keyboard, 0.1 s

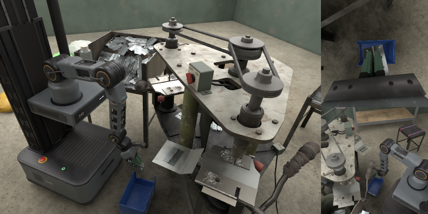R -94 915 766, 52 83 -20, -17 -12 -98, 5. Camera 1267, 2 59 81, 100 -3 0

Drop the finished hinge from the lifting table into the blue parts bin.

> d3 f22 s6 e1 l2 x5
